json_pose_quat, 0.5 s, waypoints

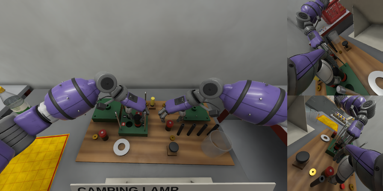R 448 -126 830, 0 0 -100, 9 100 0, 51, tips 15 13 125, 24 80 126, 6 80 125, -10 40 66. L 452 29 841, 0 -1 -100, 7 100 -1, 26, tips 15 -25 124, 24 -65 126, 6 -66 125, -10 -43 55. Base. Head 0 47. Camera 174 0 1287, 68 0 -73, 0 -100 0
{"right": {"position": [0.448, -0.126, 0.830], "rotation": [0.002, -0.046, -0.999, -0.001], "gripper": 0.051, "thumb": [0.015, 0.013, 0.125], "index": [0.024, 0.080, 0.126], "middle": [0.006, 0.080, 0.125], "ring": [-0.010, 0.040, 0.066]}, "left": {"position": [0.452, 0.029, 0.841], "rotation": [0.000, 0.036, 0.999, -0.003], "gripper": 0.026, "thumb": [0.015, -0.025, 0.124], "index": [0.024, -0.065, 0.126], "middle": [0.006, -0.066, 0.125], "ring": [-0.010, -0.043, 0.055]}, "base": [0.000, 0.000, 0.000], "head": [0.002, 0.820]}

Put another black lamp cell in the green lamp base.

{"right": {"position": [0.448, -0.127, 0.803], "rotation": [-0.002, -0.041, -0.999, -0.001], "gripper": 0.038, "thumb": [0.015, 0.021, 0.125], "index": [0.024, 0.071, 0.126], "middle": [0.006, 0.072, 0.125]}, "left": {"position": [0.452, 0.027, 0.834], "rotation": [-0.004, 0.036, 0.999, 0.008], "gripper": 0.010, "thumb": [0.016, -0.038, 0.122], "index": [0.023, -0.057, 0.123], "middle": [0.006, -0.060, 0.123], "ring": [-0.010, -0.043, 0.056]}}
